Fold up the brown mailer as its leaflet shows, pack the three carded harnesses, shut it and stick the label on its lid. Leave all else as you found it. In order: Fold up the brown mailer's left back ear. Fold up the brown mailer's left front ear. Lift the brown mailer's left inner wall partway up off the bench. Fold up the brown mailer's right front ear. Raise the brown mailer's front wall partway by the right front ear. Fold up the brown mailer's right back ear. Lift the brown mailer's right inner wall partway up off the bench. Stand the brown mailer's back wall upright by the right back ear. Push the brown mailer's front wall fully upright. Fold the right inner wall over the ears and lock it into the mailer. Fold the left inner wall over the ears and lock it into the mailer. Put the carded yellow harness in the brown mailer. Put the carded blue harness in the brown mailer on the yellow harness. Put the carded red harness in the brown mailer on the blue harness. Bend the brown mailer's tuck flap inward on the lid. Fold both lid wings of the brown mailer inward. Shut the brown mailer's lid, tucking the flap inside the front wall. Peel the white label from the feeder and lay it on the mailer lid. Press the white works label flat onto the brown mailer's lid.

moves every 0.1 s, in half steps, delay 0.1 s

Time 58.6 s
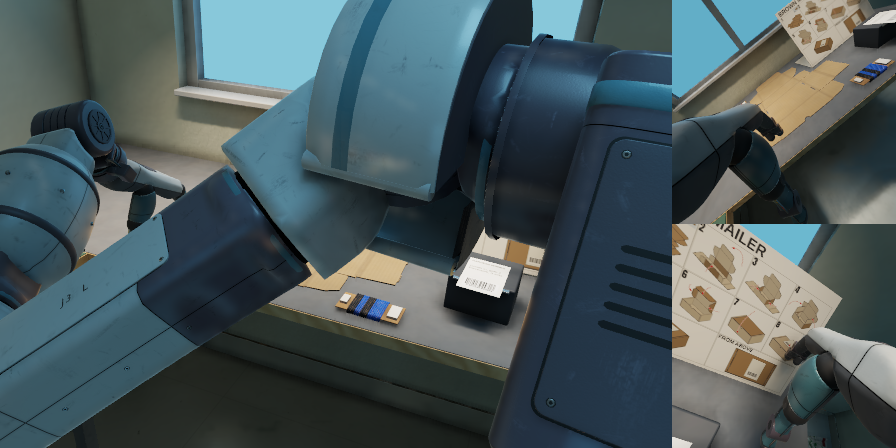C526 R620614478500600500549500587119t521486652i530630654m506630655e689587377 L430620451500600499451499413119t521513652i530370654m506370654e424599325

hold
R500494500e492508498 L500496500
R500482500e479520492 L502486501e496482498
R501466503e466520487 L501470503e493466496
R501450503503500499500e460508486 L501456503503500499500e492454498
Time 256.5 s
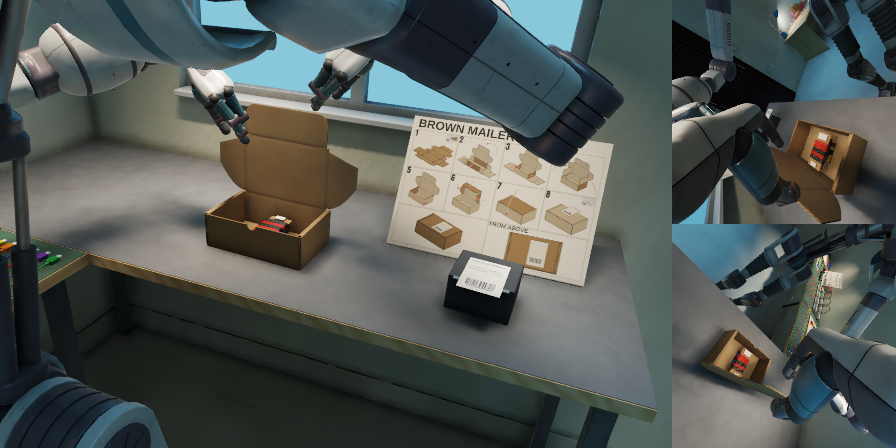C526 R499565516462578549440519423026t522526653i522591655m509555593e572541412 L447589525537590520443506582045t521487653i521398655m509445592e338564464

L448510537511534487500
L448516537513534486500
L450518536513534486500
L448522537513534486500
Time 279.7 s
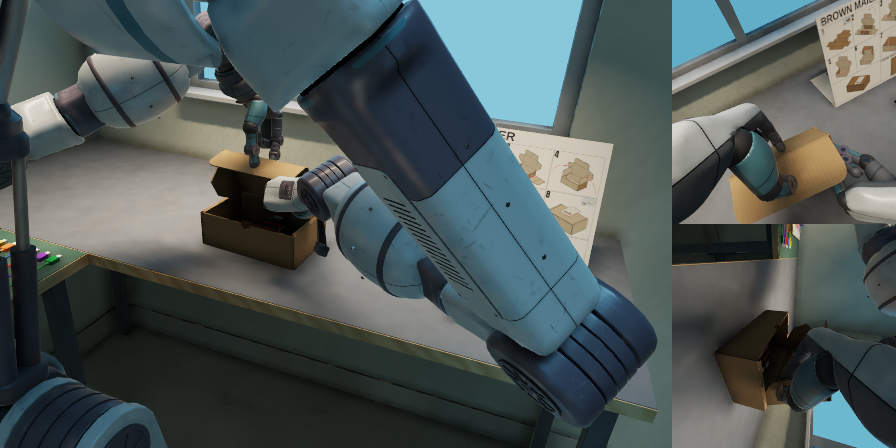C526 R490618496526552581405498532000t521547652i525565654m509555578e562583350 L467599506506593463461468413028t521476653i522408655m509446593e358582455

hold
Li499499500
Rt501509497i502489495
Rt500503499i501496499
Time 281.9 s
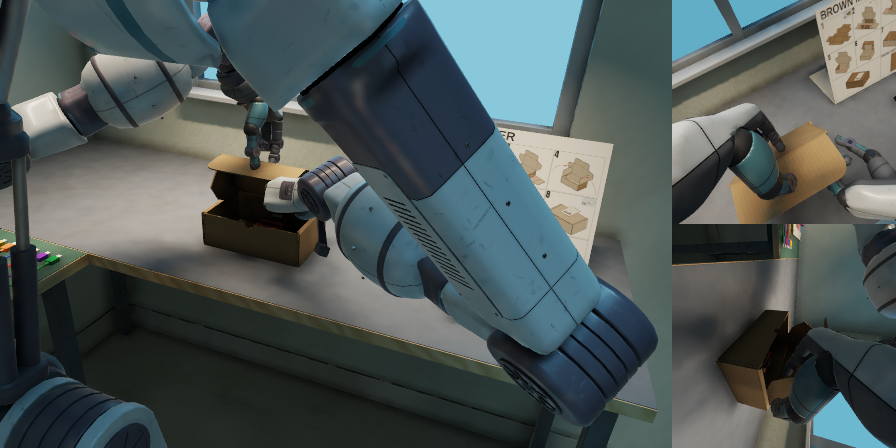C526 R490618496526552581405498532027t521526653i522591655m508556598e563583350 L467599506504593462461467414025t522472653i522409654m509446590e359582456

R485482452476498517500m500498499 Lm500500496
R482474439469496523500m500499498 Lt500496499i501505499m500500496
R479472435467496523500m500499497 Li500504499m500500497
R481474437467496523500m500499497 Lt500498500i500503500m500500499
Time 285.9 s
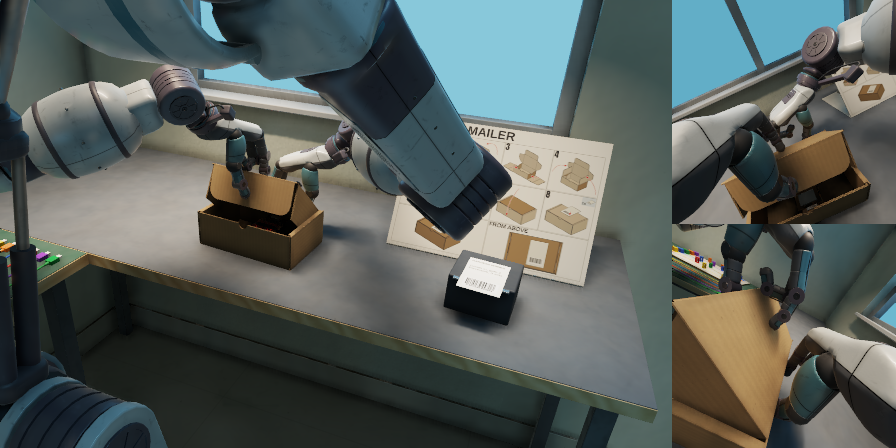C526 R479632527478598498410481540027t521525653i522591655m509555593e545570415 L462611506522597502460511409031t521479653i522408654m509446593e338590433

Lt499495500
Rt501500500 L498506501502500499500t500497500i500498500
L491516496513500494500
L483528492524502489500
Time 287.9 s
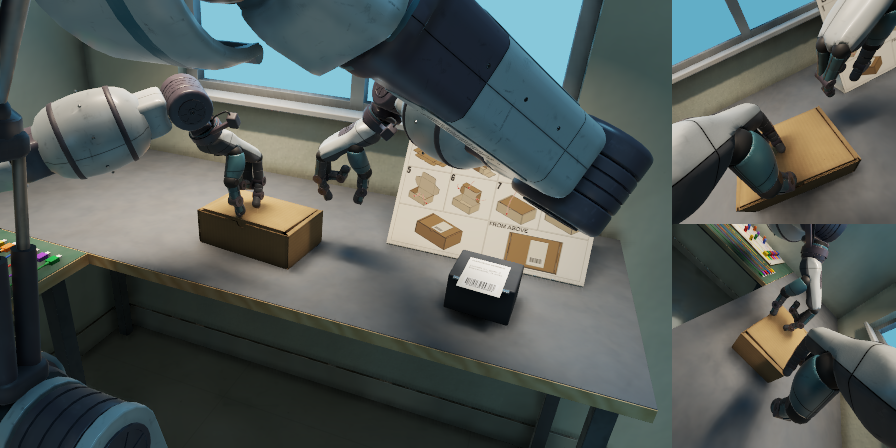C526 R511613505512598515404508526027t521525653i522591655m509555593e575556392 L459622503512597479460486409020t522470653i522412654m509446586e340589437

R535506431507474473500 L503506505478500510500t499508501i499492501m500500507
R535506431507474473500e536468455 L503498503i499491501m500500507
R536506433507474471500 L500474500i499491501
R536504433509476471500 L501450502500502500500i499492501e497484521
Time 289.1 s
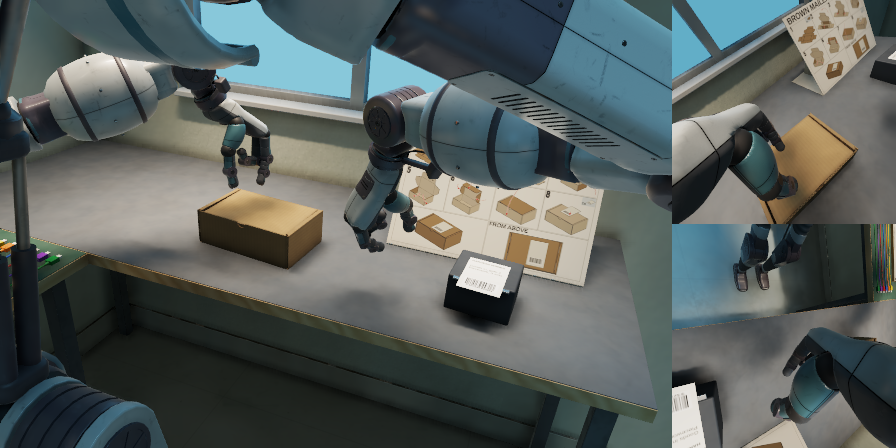C526 R534616465548573550423561484027t521525653i522591655m509555593e593539361 L458610510502597476431484429031t521478653i521406655m509446593e341579451

R539506430509476473500 L493494520511536493500
R540506431509474473500 L493494520511536493500
R540508432509474471500 L493496520511536495500
R540508431509476471500 L494496522511536495500
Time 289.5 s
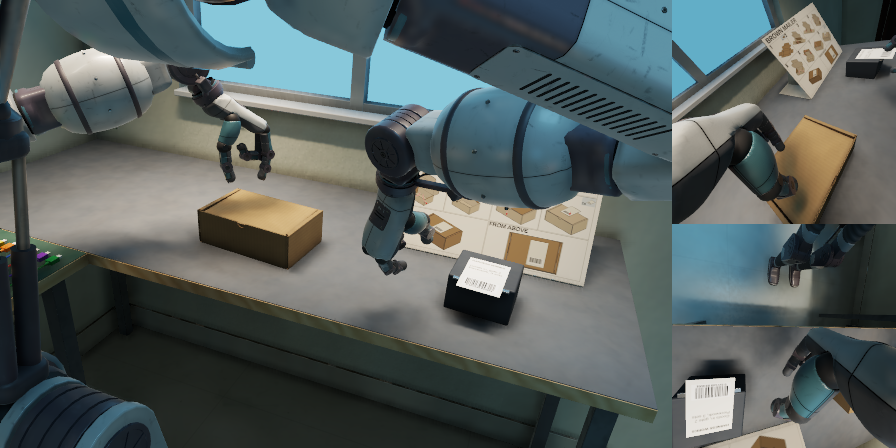C526 R542617452550559563439576477027t521525653i522591655m509555593e597532347 L456609514501599483415492448031t521478653i521406655m509446593e338576453

R538508432509476473500 L494496522509536495500
R540508431509474473500 L493496520509538494500
R542508431511474472500 L493494520511538493500
R542508431511474472500 L493496520511536493500
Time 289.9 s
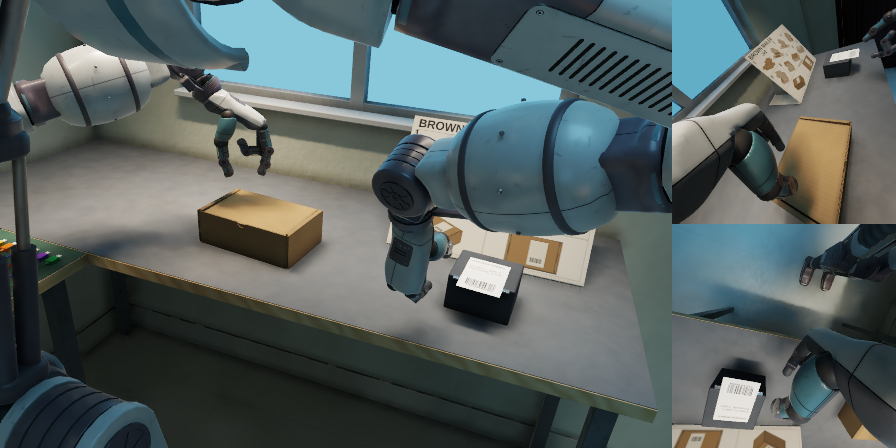C526 R550618439548545575460588473027t521525653i522591655m509555593e599523334 L455608519501599490404499472031t521478653i521406655m509446593e337572457

R543510435509476473500 L493496520511536495500
R543518445509476473500 L493496520511536495500
R545540484507482480500 L493494520511536495500
R543558522505490486500 L493498520509534495500
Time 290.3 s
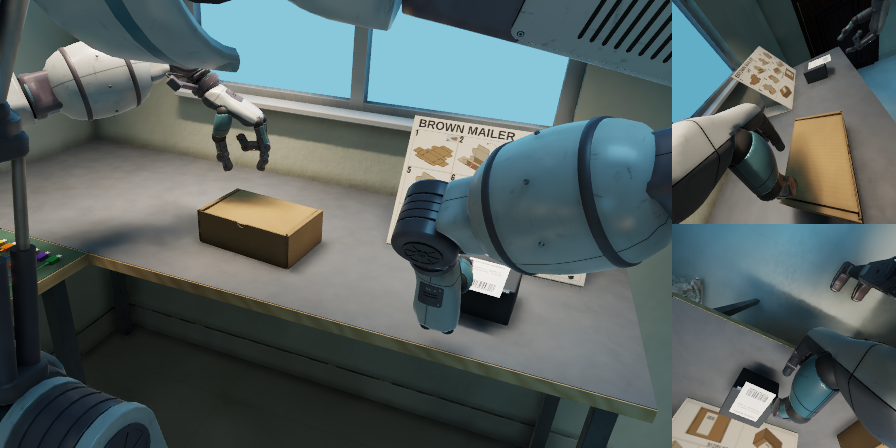C526 R559620427542531585482595475027t521525653i522591655m509555593e599514323 L454607523504600497400504497031t521478653i521406655m509446593e338569460

R527546532 L496498516505524497500
R511520518499498498500
hold
hold
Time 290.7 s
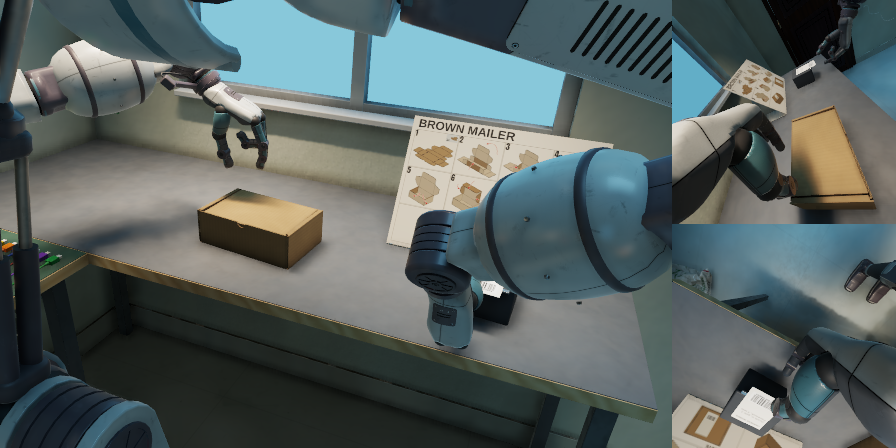C526 R563627432540528587487596475027t521525653i522591655m509555593e598518325 L453607526506600499401506511031t521478653i521406655m509446593e340568462

hold
hold
R511508520t500502500i500498500 Lt500498500i500503500
R523512539t500506500i500495500 Lt501495500i501507500
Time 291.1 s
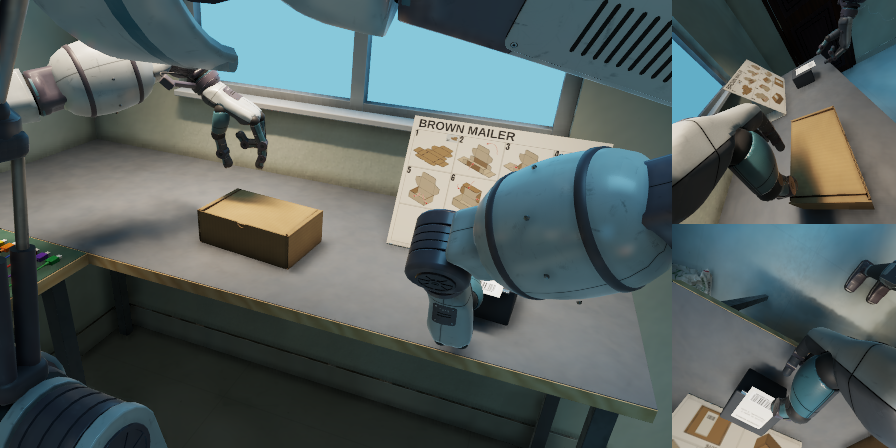C526 R563627432540528587487596475027t521526653i522591655m509555593e598518325 L453607526506600500401506511031t521477653i521406655m509446593e340568462

R530514550
R527512547t500505500i501495500 Lt500495500i501507500
R516510531t500504500i501495500 Lt500496500i501506500
Rt500504500i501495500 Lt500496500i501506500
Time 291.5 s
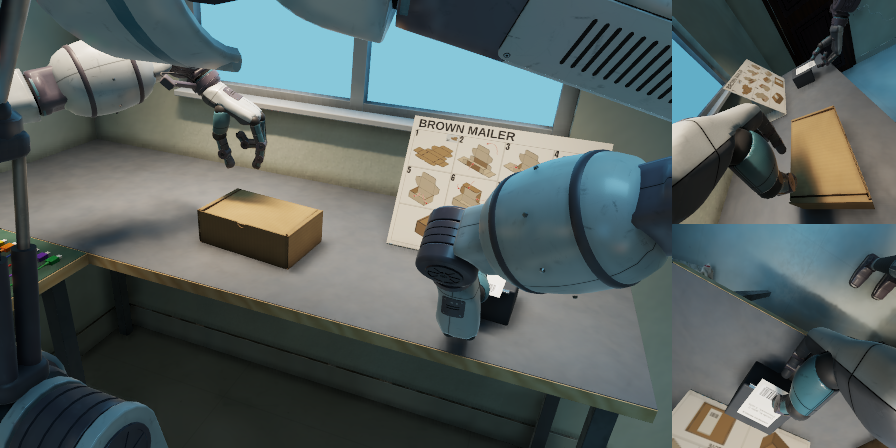C526 R569630441540528587487596475018t521532653i523585655m509555593e598521328 L453607526506600500401506510022t522472654i523414655m509446593e340568462

Rt500505500i500495500 Lt500495500i501506500
Rt500505500i500495500 Lt500495500i501506500
Rt500505500i500495500 Lt499495500i500506500
R500500500t500505500i501495500 Lt499495500i500506500
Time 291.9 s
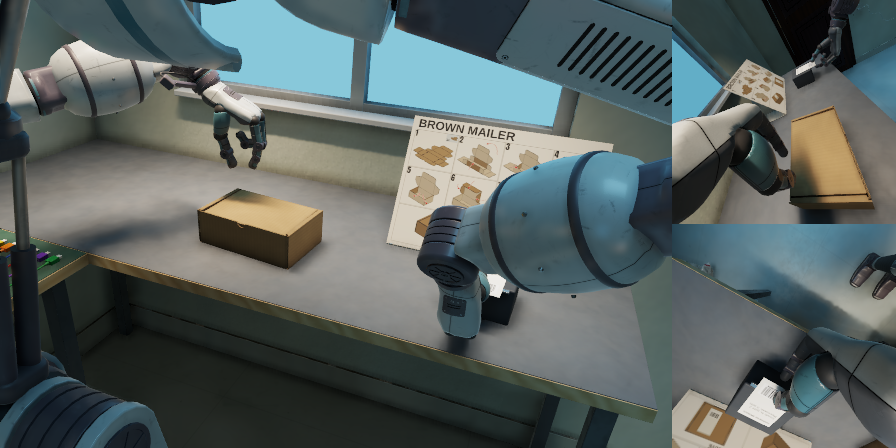C526 R569630441540528587487596475009t522537653i523579655m509555593e598522329 L453607526506600500401506510012t522467654i524422655m509446593e340568462

Rt500505500i501495500 Lt500494500i500506500
Rt500505500i501495500 Lt500494500i501506500
Rt500505500i501495500 Lt500494500i501506500
Rt499501500i500495500 Lt500494500i501506500
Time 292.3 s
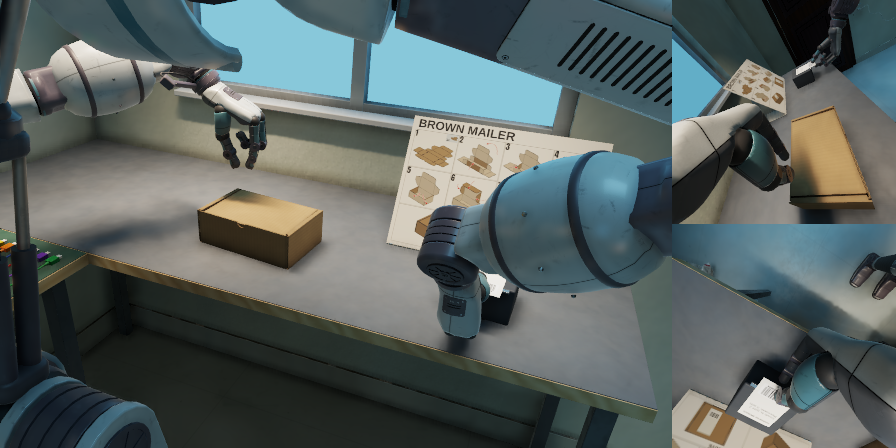C526 R569630442540528587487596475001t522543654i524573655m509555593e598522329 L453607526506600500401506510002t521460654i524429655m509446593e340568462

Rt500500499i500495500 Lt500494500i501505500
Ri500495500 Lt500494500
Rt500504499i500498499 Lt500494499
Rt501508498i501495498m500500498 Lt500498499i500502499
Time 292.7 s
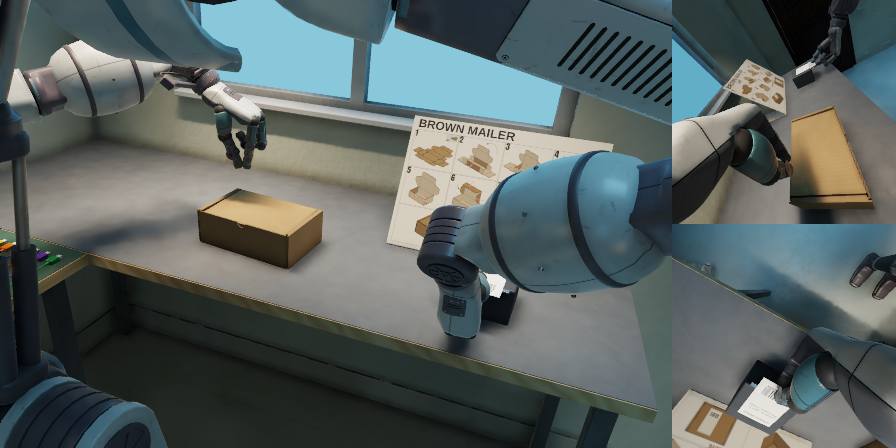C526 R569630442540528587487596475000t522542653i525567655m509555593e598522329 L453607526506600499401506510000t521453654i525434655m509446593e340568462

R500496500t501513497i502492496m500499496 Lt500494498i500506498m500500499
R500492500t501515496i502490496 Lm500501496
R500488500m500500496 Lt501496499i501504499
R502482499i501490496m500500496 Lt501497499m500500496
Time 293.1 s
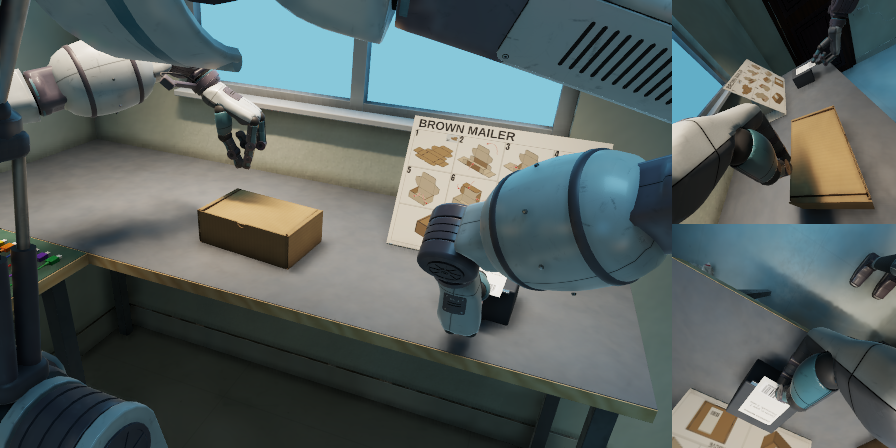C526 R569629442540528587487596475000t522547653i526564654m509554589e598522329 L453607526506600499401506510000t521451653i525435655m509446591e340568462

R502462501m500500496 Lm500500497
R504438507m500500496 Lm500499497
R506422509i502490496m500500496 Lt500497499i500503499
R507426511m500500496
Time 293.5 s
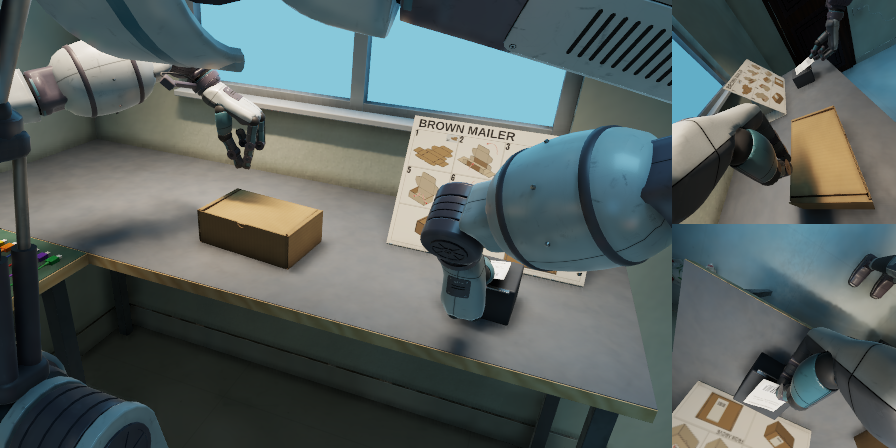C526 R570620443540528587487596475000t521548652i525564653m509554584e599518327 L453607526506600500401506510000t521452653i525435655m509446586e340568462

R504454507m500500496 Lm500500499
R502480506m500501497
hold
hold
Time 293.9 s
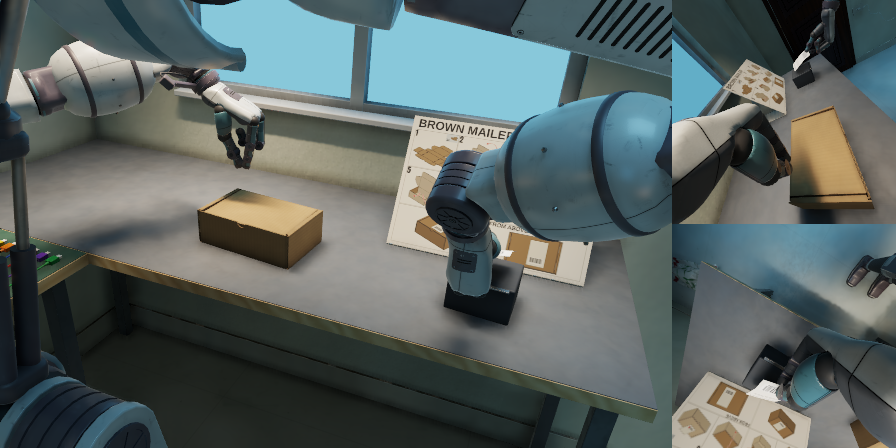C526 R570612444540529587486596475000t521548652i526564653m509555580e600512325 L453607526506600499401506510000t521452653i525435655m509446585e340568462

hold
hold
R460498519501500502500
R419496538e497556552
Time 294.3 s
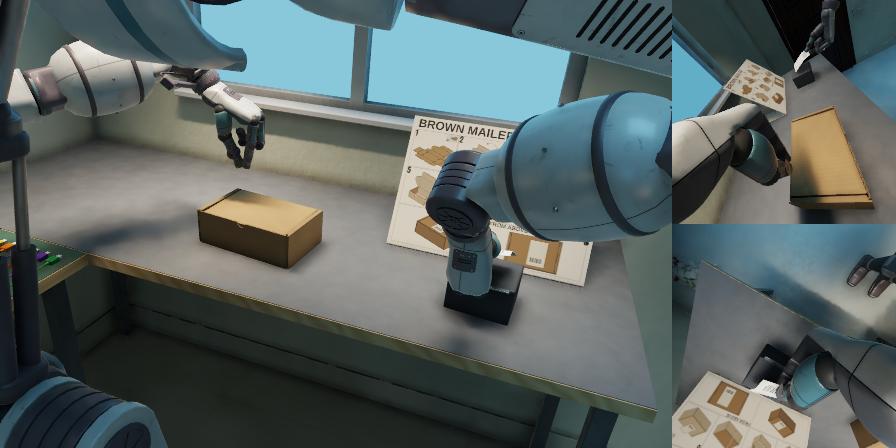C526 R570612444540528587487596475000t521548652i526564653m509555579e600512325 L453607526506600500401506510000t521452653i525435655m509446585e340568462

R392494554501500504500 Lt500497499
R395492555
R392494553501500504500 Li501502499
R394494551501500504500
